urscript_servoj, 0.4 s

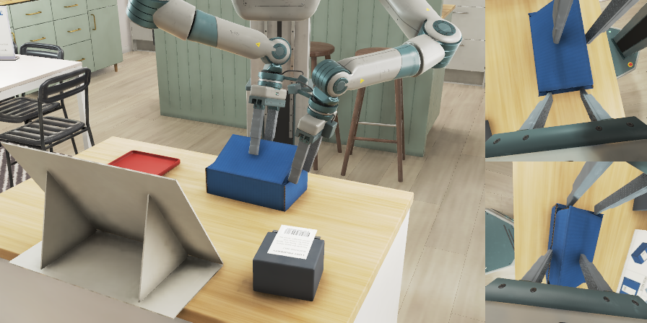R joints 78 8 -115 109 54 -82 41, 502 7 105, 30 -11 -95, 89 -32 32, 69. L joints 56 32 -74 90 74 -77 -57, 583 118 83, -9 -25 -96, -94 35 0, 70. Torso joints 884. Base. Camera 1872 182 674, -90 -15 -40, -15 99 -2
servoj([1.3685, 0.1434, -2.0078, 1.9094, 0.9449, -1.4243, 0.7216]) # right
rq_move(118) # right
servoj([0.9714, 0.5584, -1.3001, 1.5702, 1.2965, -1.3487, -0.9979]) # left
rq_move(116) # left
set_torso([0.884])
set_base([0.000, 0.000, 0.0000])

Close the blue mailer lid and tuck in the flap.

servoj([1.3436, 0.2264, -1.9190, 1.7853, 1.2189, -1.2531, 0.4398]) # right
rq_move(119) # right
servoj([0.9645, 0.5529, -1.3078, 1.5608, 1.2833, -1.3422, -0.9973]) # left
rq_move(113) # left
